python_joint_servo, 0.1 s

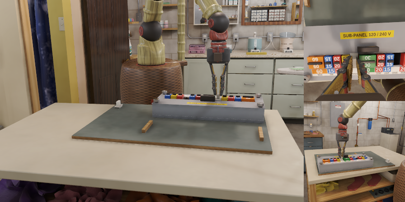R joints -20 18 36 81 1 44 42, 596 209 112, 1 2 -100, -38 -92 -2, 11. Torso joints 277. Camera 1852 -234 410, -96 12 -25, 13 99 -3
arm.servo_j([-0.347, 0.320, 0.634, 1.409, 0.017, 0.762, 0.728])
arm.gripper.move(0.011)
torso.move(0.277)

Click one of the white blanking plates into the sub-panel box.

arm.servo_j([-0.346, 0.342, 0.644, 1.402, 0.018, 0.741, 0.727])
arm.gripper.move(0.000)
